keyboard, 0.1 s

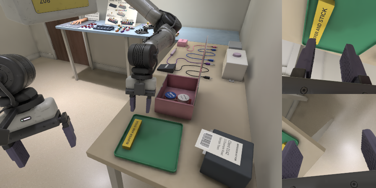R -213 304 225, 22 94 -26, -92 11 -39, 94. L -8 360 427, -5 95 -32, 99 1 -15, 41. Base. Camera 464, -1 58 81, 100 2 0

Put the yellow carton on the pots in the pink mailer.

L> a6 f5 s6 e2
